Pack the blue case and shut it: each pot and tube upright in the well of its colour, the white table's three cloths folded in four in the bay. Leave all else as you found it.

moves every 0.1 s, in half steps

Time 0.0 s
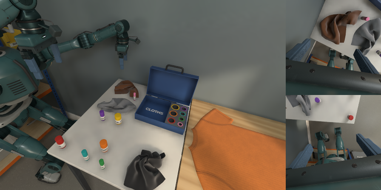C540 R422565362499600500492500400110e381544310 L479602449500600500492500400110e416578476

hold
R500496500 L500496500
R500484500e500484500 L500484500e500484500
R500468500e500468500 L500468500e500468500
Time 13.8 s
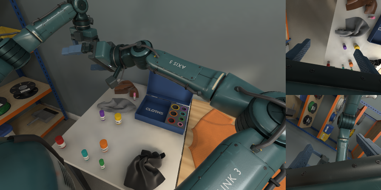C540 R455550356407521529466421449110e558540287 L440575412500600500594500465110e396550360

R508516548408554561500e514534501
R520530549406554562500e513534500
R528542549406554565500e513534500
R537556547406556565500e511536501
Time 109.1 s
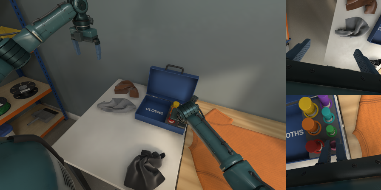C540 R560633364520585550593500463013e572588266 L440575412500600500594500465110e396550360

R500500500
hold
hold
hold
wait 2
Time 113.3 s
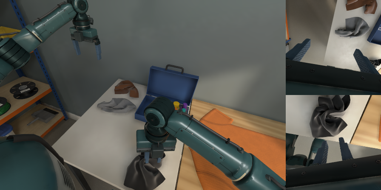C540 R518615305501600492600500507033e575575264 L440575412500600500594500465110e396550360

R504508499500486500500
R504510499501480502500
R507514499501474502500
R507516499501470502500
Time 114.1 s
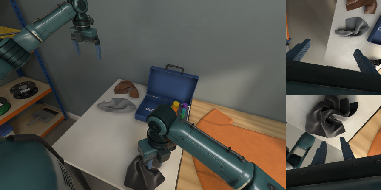C540 R520620304501600493591502541034e576577260 L440575412500600500594500465110e396550360

R507516499501470502500
R507516499501468502500
R507516499501468502500
R507516499501470502500
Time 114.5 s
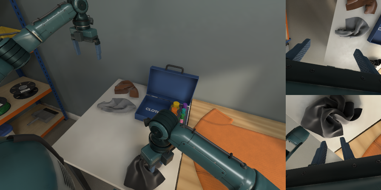C540 R522624304502600495577502564034e576578257 L440575412500600500594500465110e396550360

R506516498501470502500
R506516498501468502500
R507516499501468502500
R507516499501468502500
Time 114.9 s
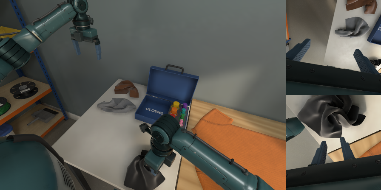C540 R523627304501600496560502580034e576579254 L440575412500600500594500465110e396550360

R507516499503470500500
R506516498501470502500
R506516498501468502500
R507516499503468503500
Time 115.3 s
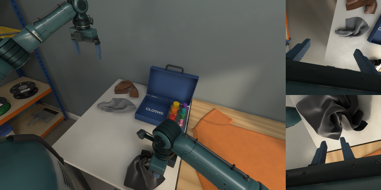C540 R525631303501600498540502592034e576580252 L440575412500600500594500465110e396550360

R506516498501468502500
R504518499501470502500
R504522499501472502500
R507528499501476502500
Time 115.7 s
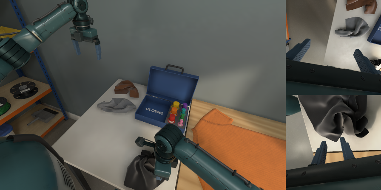C540 R526634303500600499520501598034e577580249 L440575412500600500594500465110e396550360

R504544499501486502500
R503556500
R502546499
R500528500
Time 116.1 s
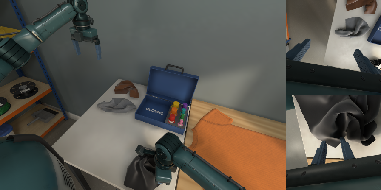C540 R527645303499600499511501599034e576583247 L440575412500600500594500465110e396550360

R500512500
hold
R500500500
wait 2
R500502500
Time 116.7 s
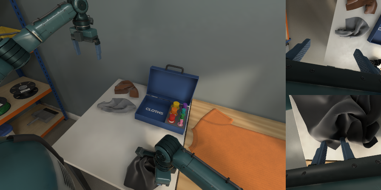C540 R527646303499600499512501599034e576584247 L440575412500600500594500465110e396550360

R500506500
R500508500
R500506500
R500506500
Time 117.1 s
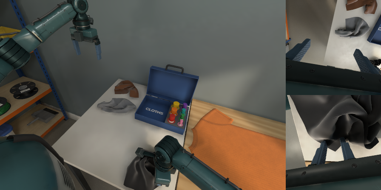C540 R527648303499600499512501599034e576584248 L440575412500600500594500465110e396550360

R500506500
R500506500
R500508500
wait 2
R499508498500500500495
R499506498
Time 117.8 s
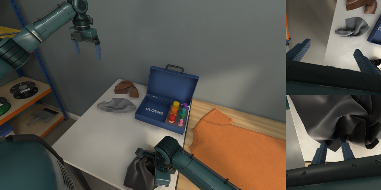C540 R527648303500600500512500599033e576584247 L440575412500600500594500465110e396550360

hold
R500506500500500500495
hold
R502506499498500501495
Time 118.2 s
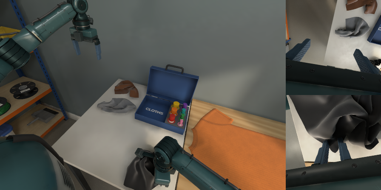C540 R527648303500600500511500599024e576584247 L440575412500600500594500465110e396550360

hold
R502506499499500498495
hold
R500506500500500500495
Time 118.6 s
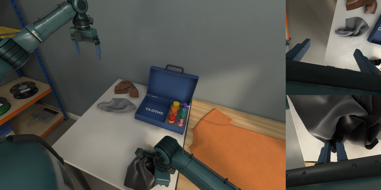C540 R527648303500600500511500599014e576585248 L440575412500600500594500465110e396550360

hold
R500506497500500500497
hold
R500506500498500501497
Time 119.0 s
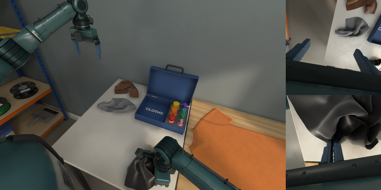C540 R527648303500600500511500599004e576584247 L440575412500600500594500465110e396550360

hold
hold
hold
hold
R502506499500500500505
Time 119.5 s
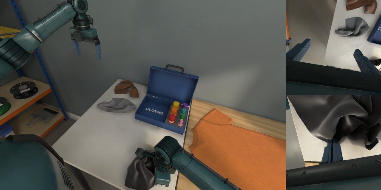C540 R527648303500600500511500599002e576584248 L440575412500600500594500465110e396550360

hold
hold
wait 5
R500502500500502500500 L500502497502502499460
R497494503498504501500 L501504492504506499460
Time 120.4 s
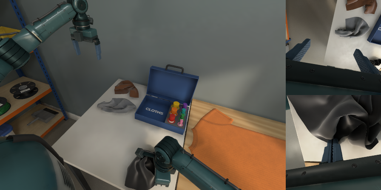C540 R527648303499600500512500599002e576584247 L440575412500600501593500464109e395550360

R494478505500506503500 L500506484507512496460e459502500
R491462508501508504500 L501510476509518495460e446500498
R489448512501510504500 L500514466512522493460e435502497
R487444516502512506500 L502516462514524491500e432504494
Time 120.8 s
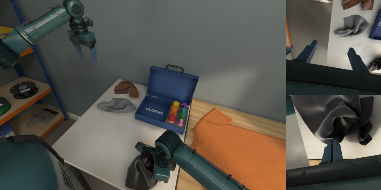C540 R525641305497600500517500598002e576583249 L441577407504600507588500453073e384551360

R483442520505514509500 L502516462512524490500e434504490
R479442522506516511500 L502516462508524488500e443510490
R479442525506516511500 L505514462506526485500
R478444526506516513500 L504516461506526485500
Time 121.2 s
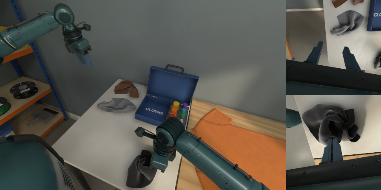C540 R521628309490599505528498596002e576580252 L441580399515598513578497437051e372553358

R479444528506518513500 L504516461508524485500
R479442528507518512500 L504516461508524485500
R478442526507516512500 L504516461506524485500
R476444528507516512500 L502516459506524485500
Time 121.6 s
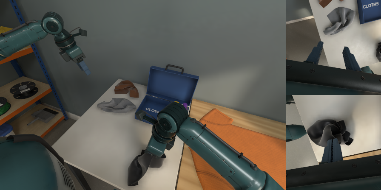C540 R516615315482598512541496591002e576578256 L442584390528595515565493424051e362559355

R479444528507516512500 L502514459508524485500
R479442528507516512500 L502516459508524485500
R479442528507516512500 L502516459507524486500
R476442528507516512500 L502516459506524485500
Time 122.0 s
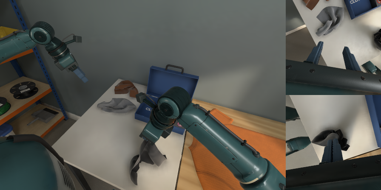C540 R511603321475595520552496586002e575575261 L443587381541590514549492413051e353564351

R479442528509516511500 L505514459506526485500
R479442528509516511500 L504514458508526485500
R479442528507518512500 L504514458508524485500
R479442528507518512500e492478528 L501516457507524486500
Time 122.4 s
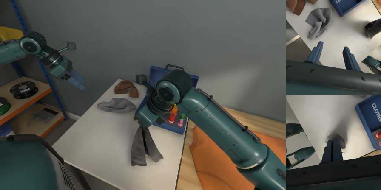C540 R507590327471591529562496578002e574572267 L443590372553584511531492405051e346568347

R477440529507516512500e492474528 L501516457507524486500
R479442528507516512500e491474526 L503516456508524485500
R479442528507516512500 L503514456507524484500
R479442528507516512500 L503514456506526485500
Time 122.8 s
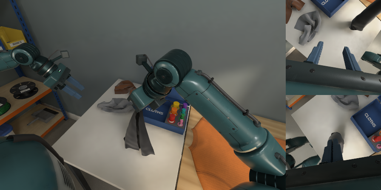C540 R502578333467587537572498570002e572566273 L444593362564577505513496401051e339571341

R482446525506514511500 L502514462507524486500
R484454521506512508500 L502512467507518489500
R489468515505510506500 L501508476504512492500
R495482509504506505500 L500504484502508496500
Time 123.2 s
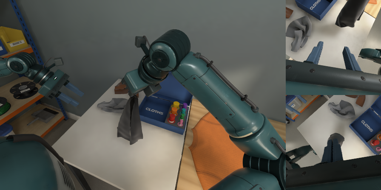C540 R499568338465583544578500563002e570562278 L444596355570571499499500400051e335573336

R498492504
R498498501 L502502499500502500500
hold
L500500500
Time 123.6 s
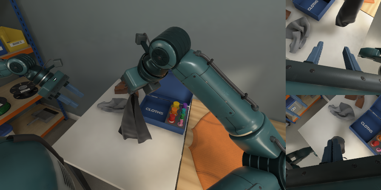C540 R498567339465582545578500562002e569562278 L444596354571571498497500400051e335573336

hold
hold
hold
hold
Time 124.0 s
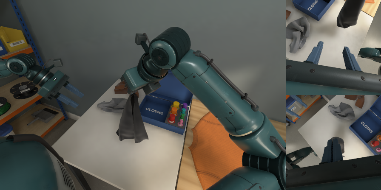C540 R498567339465582545578500562002e569562278 L444596354571571498497500400051e335573336

hold
hold
hold
hold
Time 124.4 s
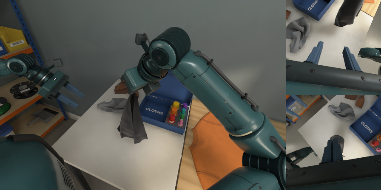C540 R498567339465582545578500562002e569562278 L444596354571571498497500400051e335573336

hold
hold
hold
hold
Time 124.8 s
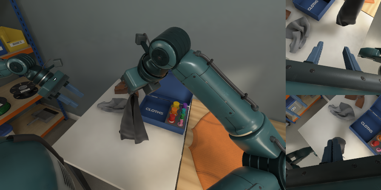C540 R498567339465582545578500562002e569562278 L444596354571571498497500400051e335573336

hold
hold
hold
hold
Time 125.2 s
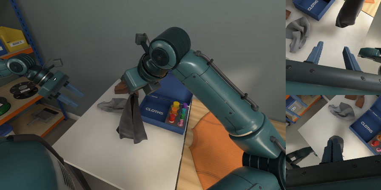C540 R498567339465582545578500562002e570562278 L444596354571571498497500400051e335573336

hold
hold
hold
hold
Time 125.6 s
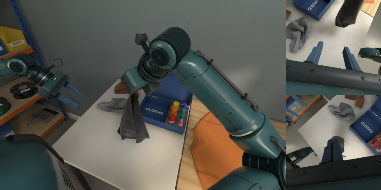C540 R498567339465582545578500562002e570562278 L444596354571571498497500400051e335573336

hold
hold
hold
hold
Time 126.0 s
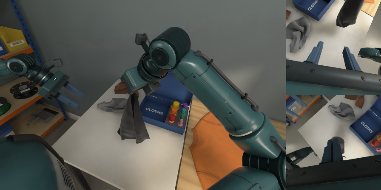C540 R498567339465582545578500562002e569562278 L444596354571571498497500400051e335573336

hold
hold
hold
hold
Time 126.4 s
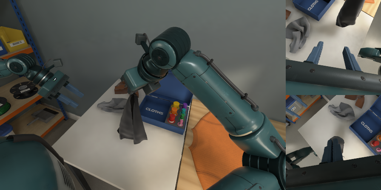C540 R498567339465582545578500562002e569562278 L444596354571571498497500400051e335573336

hold
hold
hold
hold
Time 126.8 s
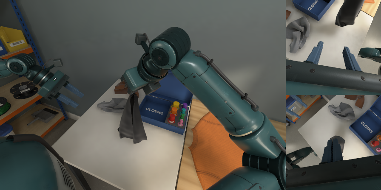C540 R498567339465582545578500562002e569562278 L444596354571571498497500400051e335573336

hold
hold
hold
hold
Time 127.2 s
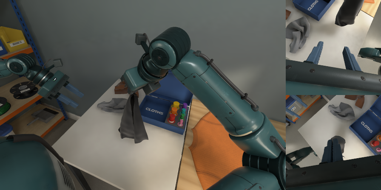C540 R498567339465582545578500562002e569562278 L444596354571571498497500400051e335573336

hold
hold
hold
hold
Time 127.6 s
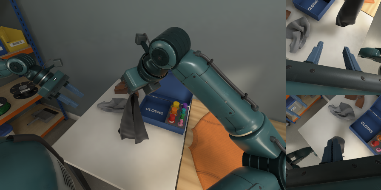C540 R498567339465582545578500562002e569562278 L444596354571571498497500400051e335573336

hold
hold
hold
hold
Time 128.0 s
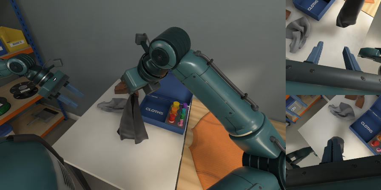C540 R498567339465582545578500562002e569562278 L444596354571571498497500400051e335573336

hold
hold
hold
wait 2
R501500502498504501500
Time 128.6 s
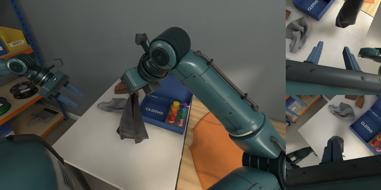C540 R498567339465582545578500562002e569562278 L444596354571571498497500400051e335573336

R501500502496508501500
R503500503493512501500
R503500503490516501500
R504498505489520499500
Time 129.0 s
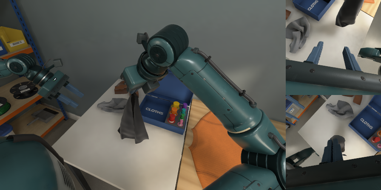C540 R499567339467584544582503557002e569561280 L444596354571571498497500400051e335573336

R504498505487524500500
R504500505486526502500
R504500505486526502500
R504498505486524502500
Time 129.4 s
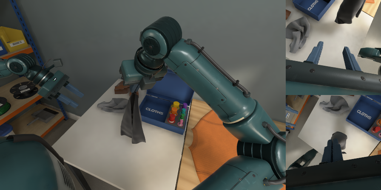C540 R500567340475588540592509538002e566557283 L444596354571571498497500400051e335573336

R504498505484524500500
R504498505484526500500
R504500505487526500500
R504500505487526500500
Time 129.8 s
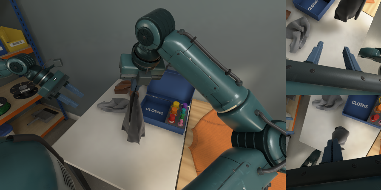C540 R501566341481592534597513519002e564554286 L444596354571571498497500400051e335573336

R504498505486524502500
R504498505486524502500e488478507
R504498505487526500500e490470501
R504500502487526500500e490470501
